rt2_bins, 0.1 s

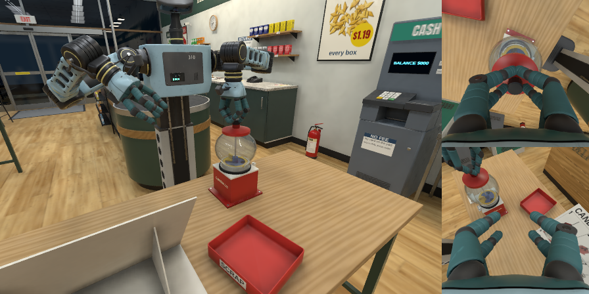R 514 -261 386, 36 64 -68, 87 -49 0, 46, tips 19 -31 131, 19 31 131, -19 31 131, -19 -31 131. L 496 11 318, 0 0 -100, -94 -35 0, 0, tips 19 6 127, 19 -4 126, -19 -19 131, -19 19 131. Base. Camera 1100 -418 519, -78 49 -38, 53 85 -1

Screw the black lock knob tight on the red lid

0 128 128 128 128 128 128 150 128 128 128 128 128 128 128 128 128 128 128 128 127 128 128 127 128 120 255 128 128 128 128 128 128 128 128 128 128 128 128 128 128 128
